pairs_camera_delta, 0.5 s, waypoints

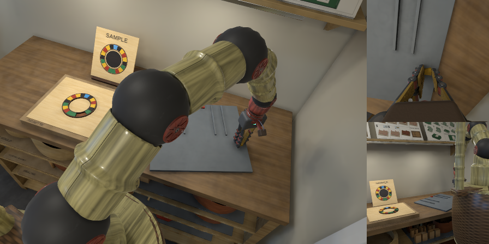R 251 83 1083, -11 63 77, 96 -14 26, 21. Base. Camera 1768, 11 -63 -76

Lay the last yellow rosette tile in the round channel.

position x=+0 y=-5 z=-6 rotation rx=-0.1 ry=-0.1 rz=+0.0 grip=-5
